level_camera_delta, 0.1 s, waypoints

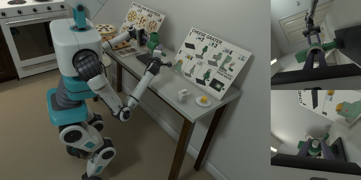R 193 601 1229, 24 -1 97, 0 100 1, 46. L 147 602 1296, 56 0 -83, 14 98 10, 17. Base. Camera 737, 3 61 79, 100 -5 0

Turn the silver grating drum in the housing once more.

R500501498500500501500 L498500503499500501500 B500500500
